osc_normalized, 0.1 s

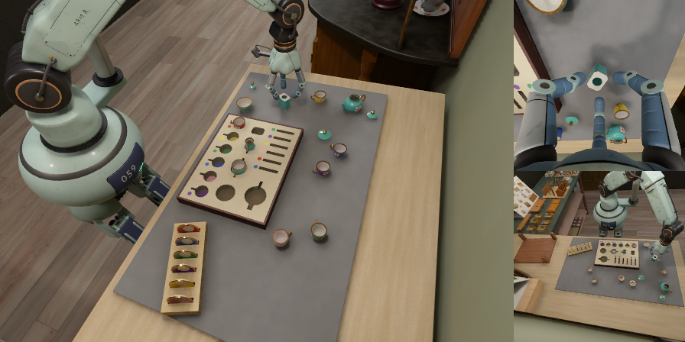R 419 374 70, -1 -1 -100, 56 83 -1, 46, tips 0 -31 147, 27 16 147, -27 15 147. Base. Camera 660 -344 682, -28 53 -80, 93 36 -8

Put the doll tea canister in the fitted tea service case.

[0.000, -0.006, -0.032, 0.000, 0.000, 0.000, 0.35, 0.000, 0.000, 0.000, 0.000, 0.000, 0.000, 0.000, 0.000, 0.000, 0.000, 0.000, 0.000]
